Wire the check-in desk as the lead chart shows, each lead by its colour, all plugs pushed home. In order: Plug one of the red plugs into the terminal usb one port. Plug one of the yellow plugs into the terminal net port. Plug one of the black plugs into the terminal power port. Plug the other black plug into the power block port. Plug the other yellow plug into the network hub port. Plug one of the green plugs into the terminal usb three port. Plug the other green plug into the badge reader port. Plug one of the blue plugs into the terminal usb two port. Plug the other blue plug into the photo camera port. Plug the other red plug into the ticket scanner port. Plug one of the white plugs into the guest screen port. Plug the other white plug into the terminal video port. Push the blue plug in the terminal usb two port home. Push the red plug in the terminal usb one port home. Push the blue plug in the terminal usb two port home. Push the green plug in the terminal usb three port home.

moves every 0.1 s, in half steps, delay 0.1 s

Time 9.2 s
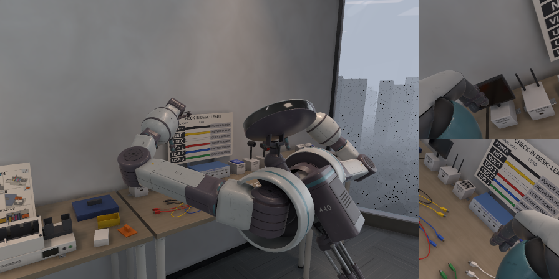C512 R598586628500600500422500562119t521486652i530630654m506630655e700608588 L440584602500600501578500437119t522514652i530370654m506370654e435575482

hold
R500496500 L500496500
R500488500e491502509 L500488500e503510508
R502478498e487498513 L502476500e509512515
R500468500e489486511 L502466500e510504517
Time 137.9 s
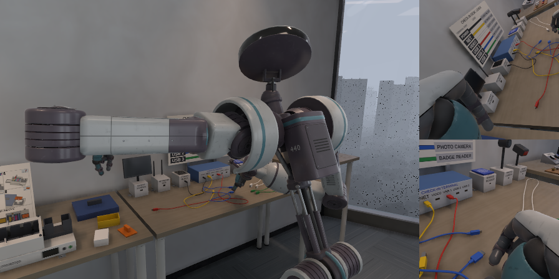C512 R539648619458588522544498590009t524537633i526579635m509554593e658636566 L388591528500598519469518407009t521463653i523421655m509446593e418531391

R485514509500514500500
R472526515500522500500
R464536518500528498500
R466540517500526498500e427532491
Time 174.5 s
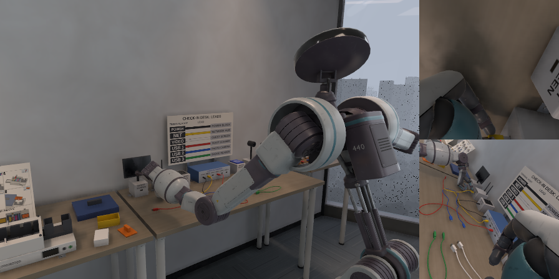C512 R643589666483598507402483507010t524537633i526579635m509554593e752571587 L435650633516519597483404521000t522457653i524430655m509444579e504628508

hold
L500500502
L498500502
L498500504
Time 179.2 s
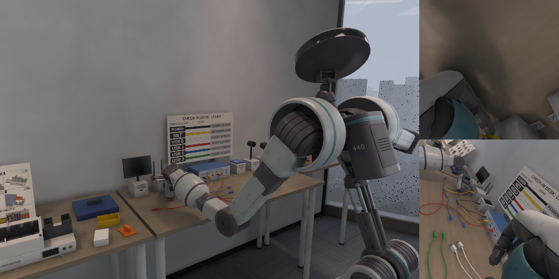C512 R643589666483598507402483507010t524537633i526579635m509554593e752571587 L435651635465515592472404505000t520456653i524430656m509444579e525641509

L495498508498498504500t505471489i506531487m500501501
L493498509495498506500t505469488i506533485
L493498511498500504500t505469487
L493498513i507534484m500500499
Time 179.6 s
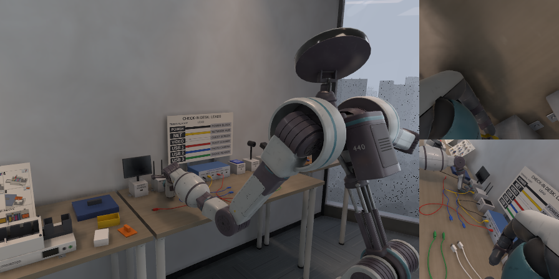C512 R643589666483598507402483507010t524537633i526579635m509554593e752571587 L435651635464516592474404507000t519455653i524431656m509444579e525640509

Lt506469487
L491498513
L490498515
hold
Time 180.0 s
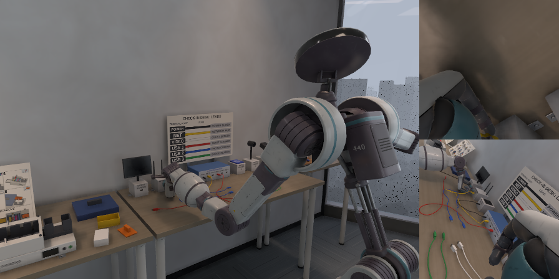C512 R643589666483598507402483507010t524537633i526579635m509554593e752571587 L435651635464516592474404507000t519454652i524430656m509444578e524640509

hold
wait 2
L492498517504500502500
L492502517510500501500
L492504517514500501500
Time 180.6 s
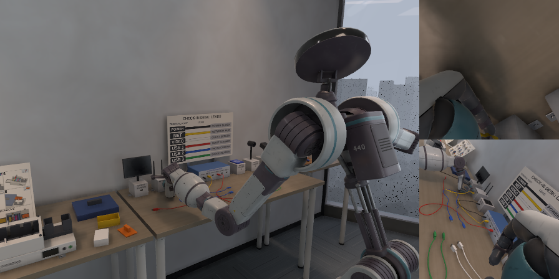C512 R643589666483598507402483507010t524537633i526579635m509554593e752571587 L434651636464514592474404504000t519454652i524430656m509444578e525640509

L492500517504500500500
L494494516490500499500
L497488514482500498500
L494488516484500498500
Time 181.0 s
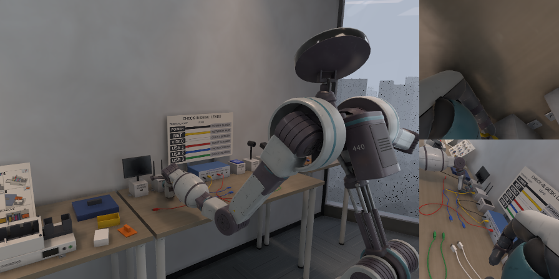C512 R643589666483598507402483507010t524537633i526579635m509554593e752571587 L434651637465518592473404508000t519454652i524430656m509444578e524639511

L494494518498500500500
L494500518510500501500
L496500516510500501500
hold
